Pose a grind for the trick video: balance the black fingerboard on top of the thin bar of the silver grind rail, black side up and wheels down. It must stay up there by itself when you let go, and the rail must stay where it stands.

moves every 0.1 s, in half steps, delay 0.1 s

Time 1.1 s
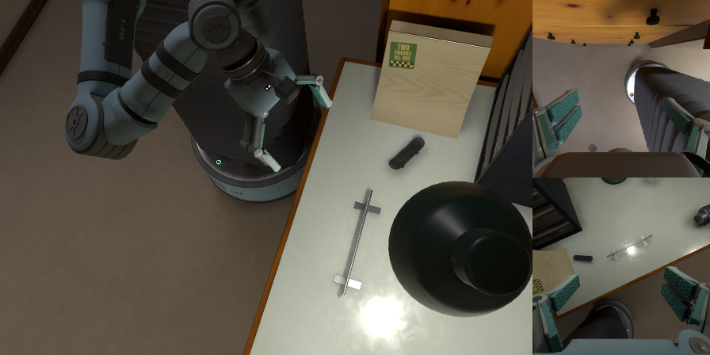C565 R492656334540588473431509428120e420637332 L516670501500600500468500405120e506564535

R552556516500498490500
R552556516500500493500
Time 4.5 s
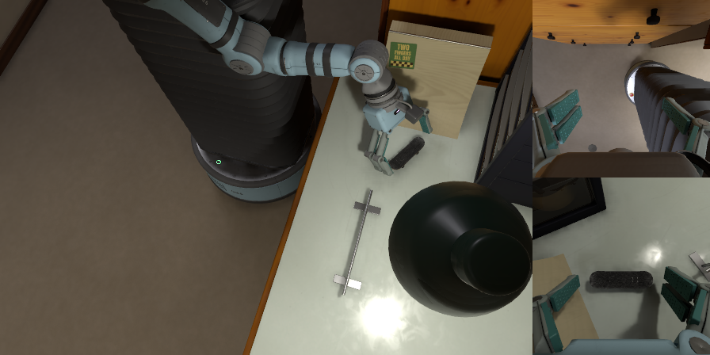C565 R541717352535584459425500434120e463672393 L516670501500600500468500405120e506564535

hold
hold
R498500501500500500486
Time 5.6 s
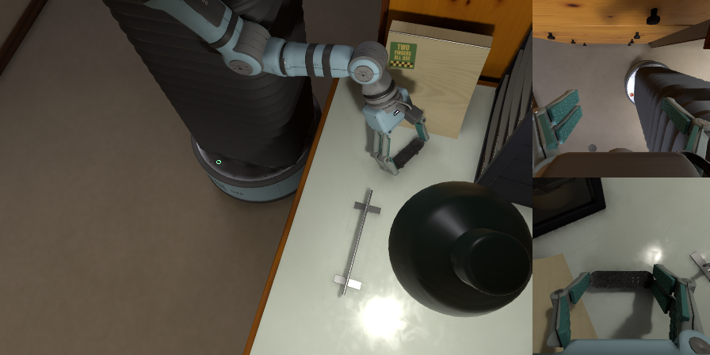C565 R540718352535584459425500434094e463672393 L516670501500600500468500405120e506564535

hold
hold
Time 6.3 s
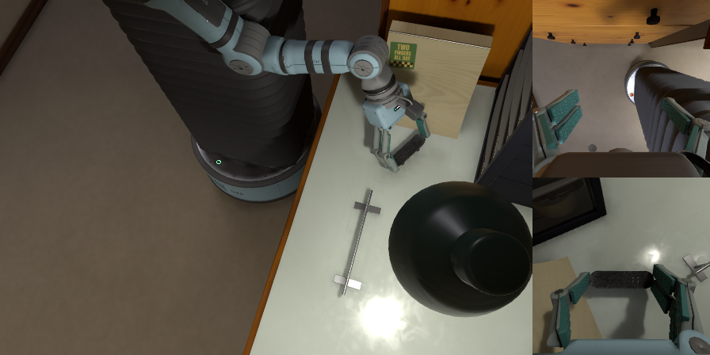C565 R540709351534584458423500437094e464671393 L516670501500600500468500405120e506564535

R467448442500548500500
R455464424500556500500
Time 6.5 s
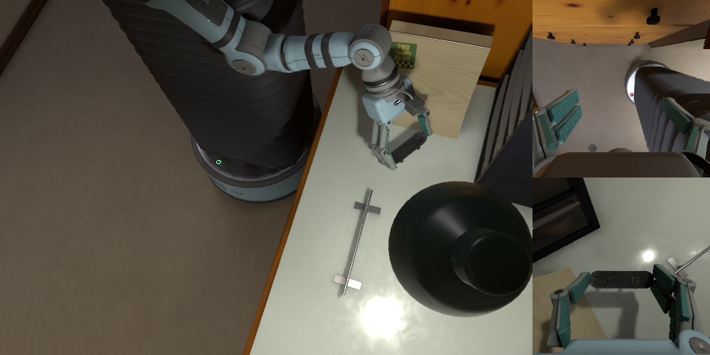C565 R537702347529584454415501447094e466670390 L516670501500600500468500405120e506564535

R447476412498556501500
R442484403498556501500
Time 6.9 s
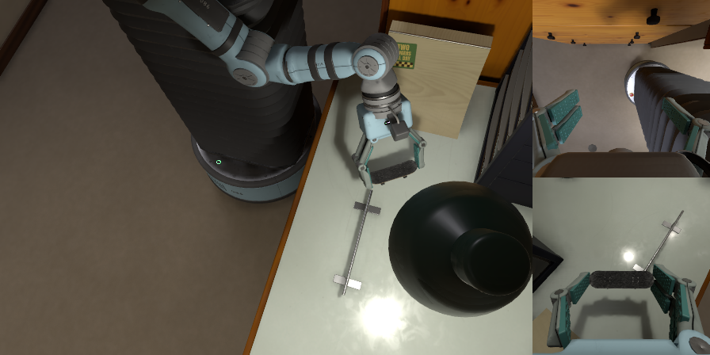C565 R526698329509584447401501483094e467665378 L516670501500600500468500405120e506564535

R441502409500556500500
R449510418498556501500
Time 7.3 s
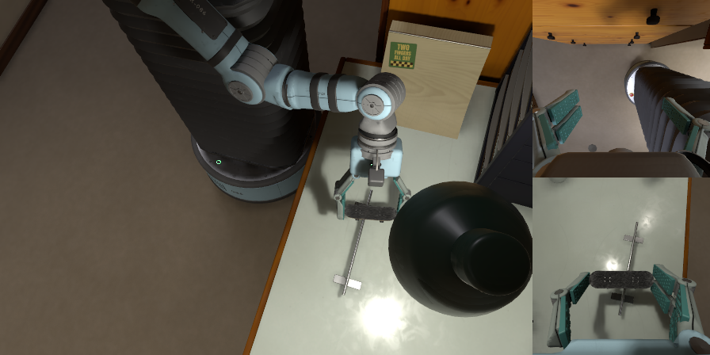C565 R514700310486585449404500526094e469658366 L516670501500600500468500405120e506564535

R478544467
R490540487
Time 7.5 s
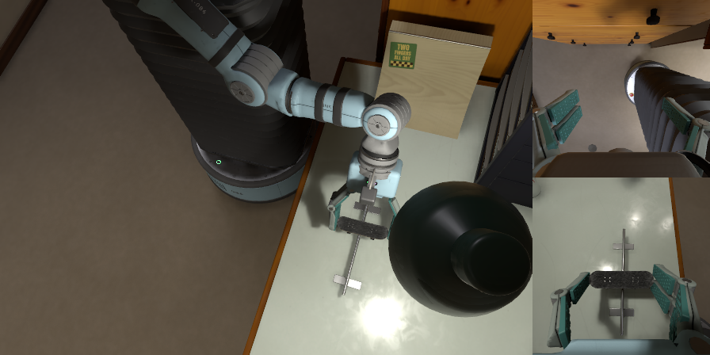C565 R512703306482584450406499533094e470655364 L516670501500600500468500405120e506564535

R496530495
R500514500
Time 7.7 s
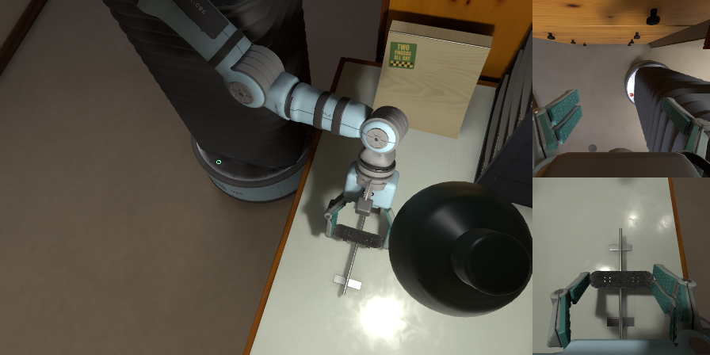C565 R511707305482584449406499533094e470655364 L516670501500600500468500405120e506564535

hold
hold
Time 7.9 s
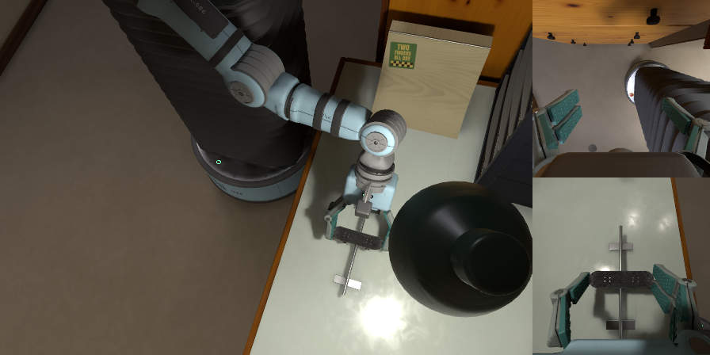C565 R511708305482584449405500532094e470656365 L516670501500600500468500405120e506564535

hold
hold
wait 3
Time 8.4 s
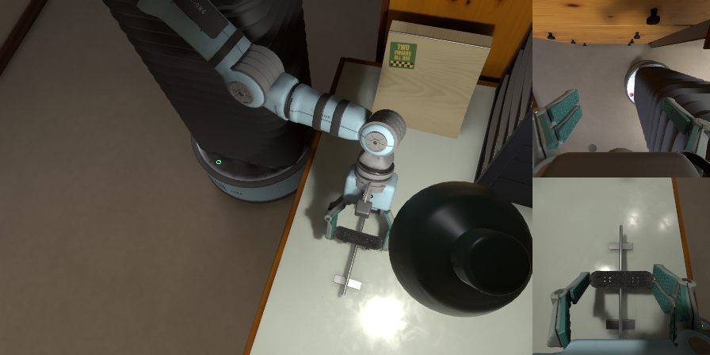C565 R511708305482584449405500532094e470656365 L516670501500600500468500405120e506564535

hold
R500506500
R502510499
R502514499
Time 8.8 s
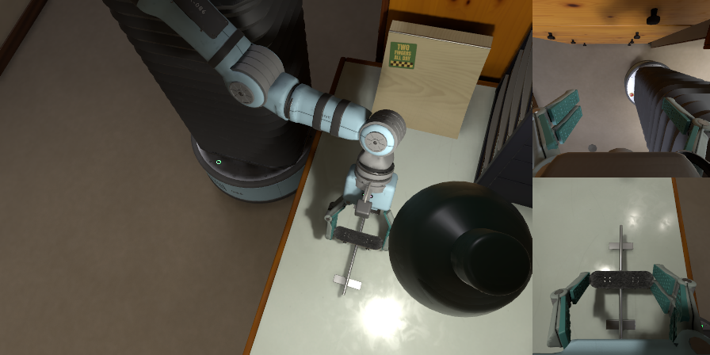C565 R511709305482584449405500532094e470655365 L516670501500600500468500405120e506564535

R501512502
R501508502
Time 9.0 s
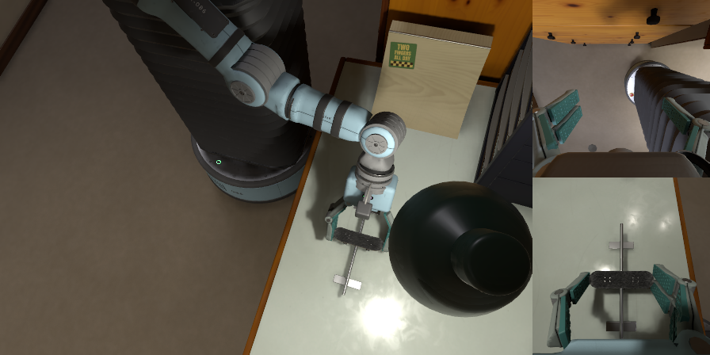C565 R512711305482584449405500533094e470655365 L516670501500600500468500405120e506564535

R500504500
R500502500
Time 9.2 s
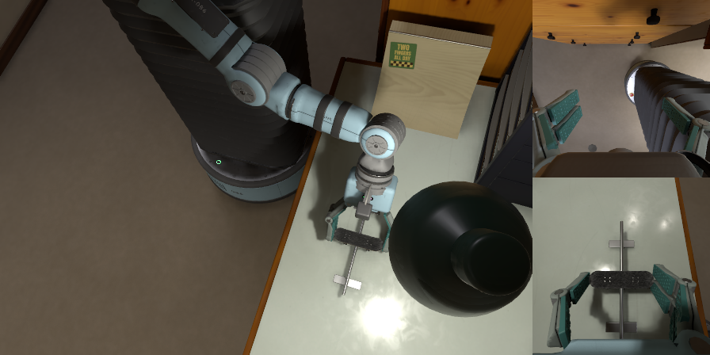C565 R512711305482584449405500532094e471655365 L516670501500600500468500405120e506564535

hold
hold
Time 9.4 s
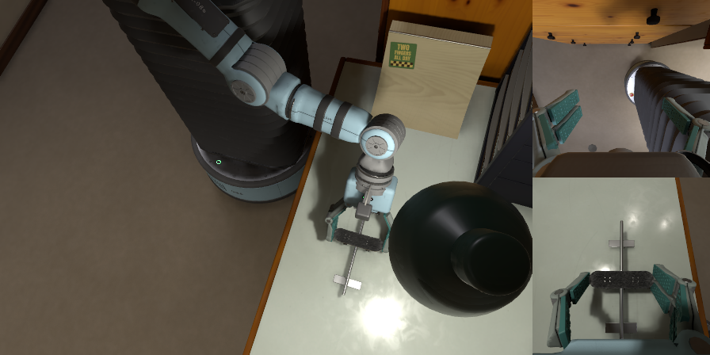C565 R512712305482584449405500532094e471655365 L516670501500600500468500405120e506564535

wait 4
R500500500500500500522
hold
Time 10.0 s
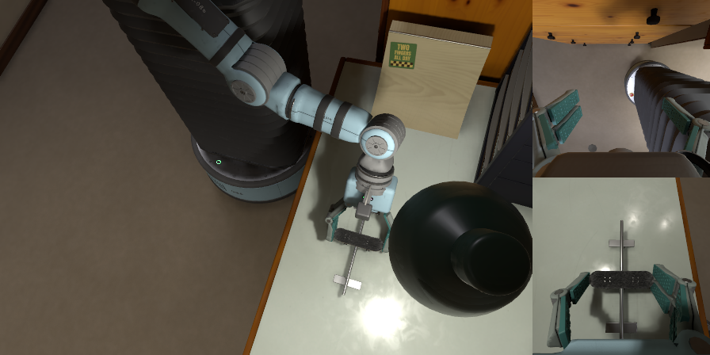C565 R512712305482584449405500532094e471655365 L516670501500600500468500405120e506564535

hold
hold
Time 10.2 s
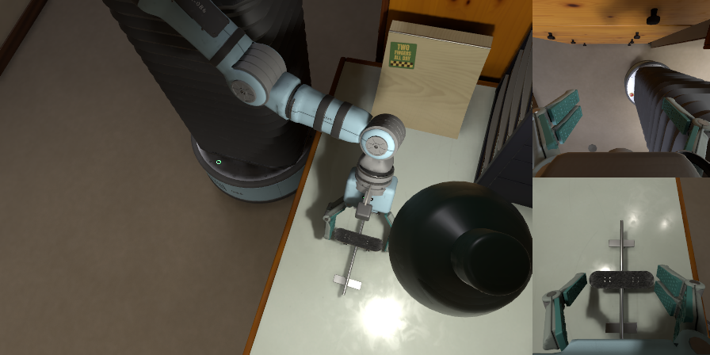C565 R512712305482584449405500532116e471655365 L516670501500600500468500405120e506564535

hold
hold
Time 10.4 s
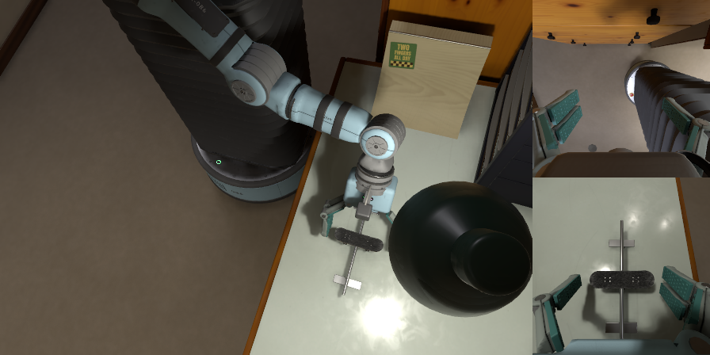C565 R512712305482584449405500532116e471655365 L516670501500600500468500405120e506564535

R500494500500500500504
R498484501
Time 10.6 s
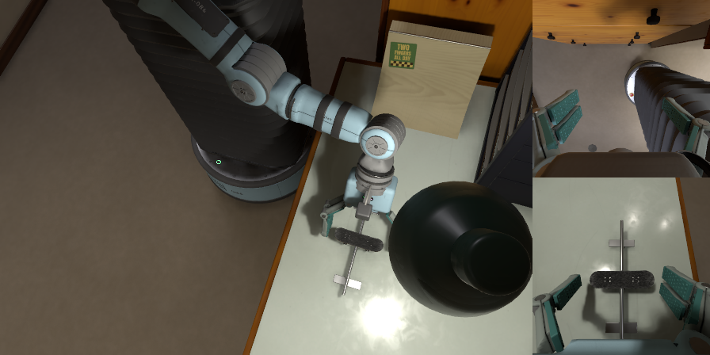C565 R512711305482584449405500532116e471655365 L516670501500600500468500405120e506564535

R499464506
R504444512
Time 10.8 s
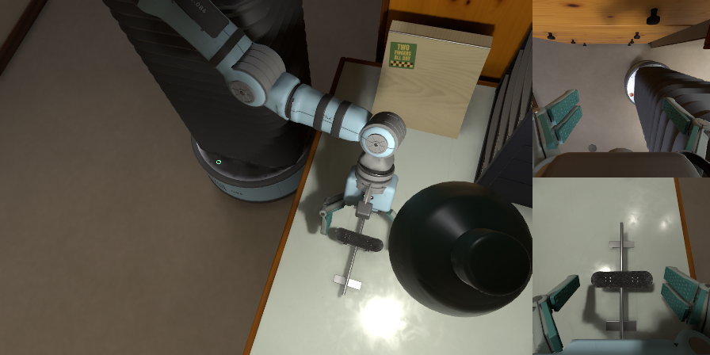C565 R512708306483584449405500532120e470656365 L516670501500600500468500405120e506564535

R507428522
R512418536
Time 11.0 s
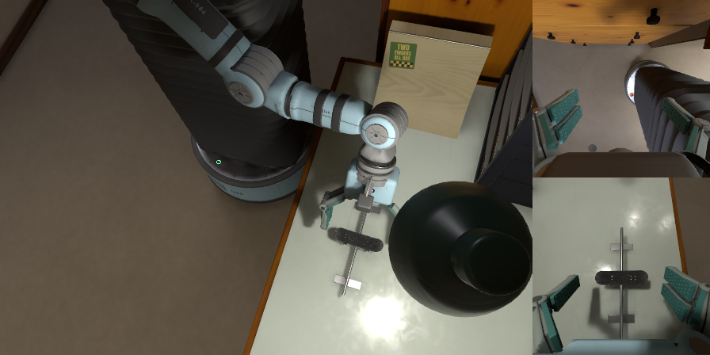C565 R513701308483584449405500532120e469656365 L516670501500600500468500405120e506564535

R513426540
R511446534
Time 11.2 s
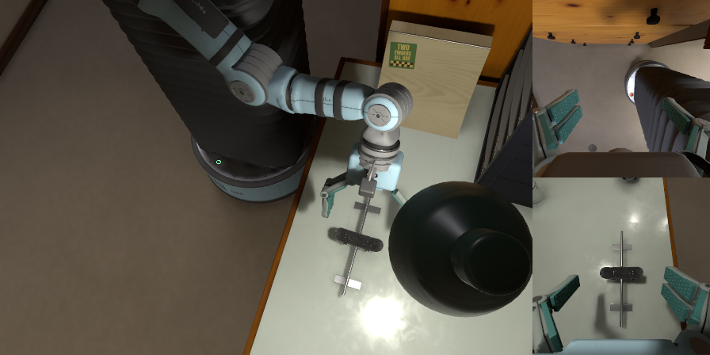C565 R514693312483584449405501532120e471657367 L516670501500600500468500405120e506564535

R506470521
R503490508
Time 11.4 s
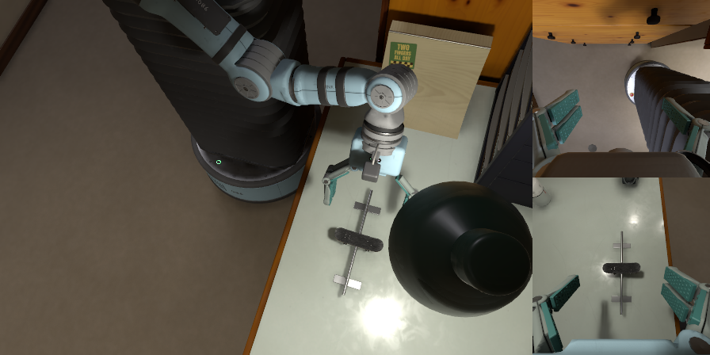C565 R515689315483584449405500532120e472656368 L516670501500600500468500405120e506564535

hold
hold
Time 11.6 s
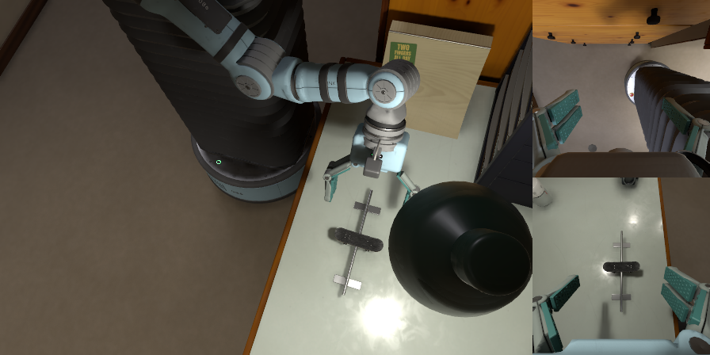C565 R515689314482584449405500532120e472656368 L516670501500600500468500405120e506564535

hold
hold
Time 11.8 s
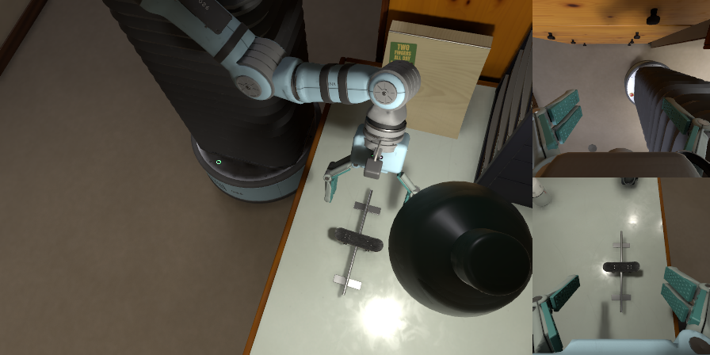C565 R515689314482584449405500532120e472656368 L516670501500600500468500405120e506564535

hold
hold
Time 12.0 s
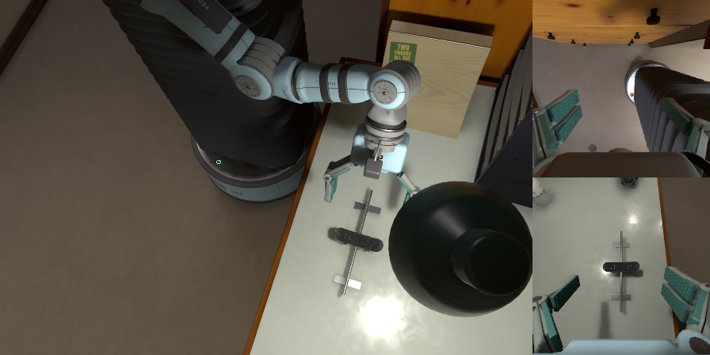C565 R515689314482584449405500532120e472656368 L516670501500600500468500405120e506564535

hold
hold
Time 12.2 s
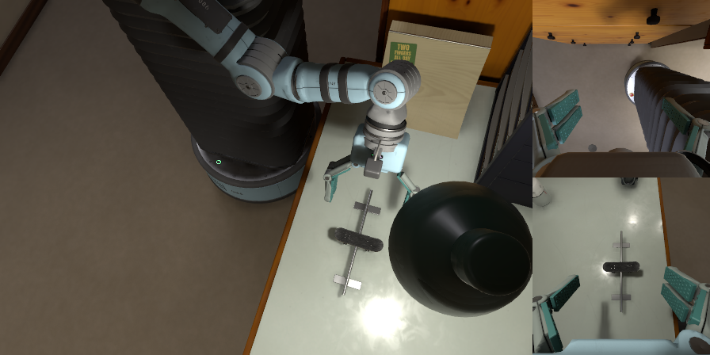C565 R515689314482584449405500532120e472656368 L516670501500600500468500405120e506564535

hold
hold
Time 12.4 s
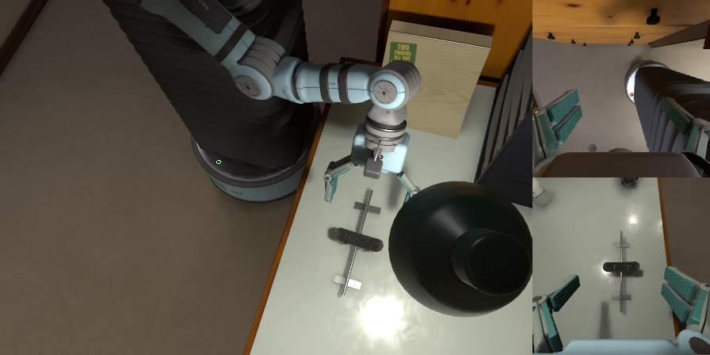C565 R515689314482584449405500532120e472656368 L516670501500600500468500405120e506564535

done
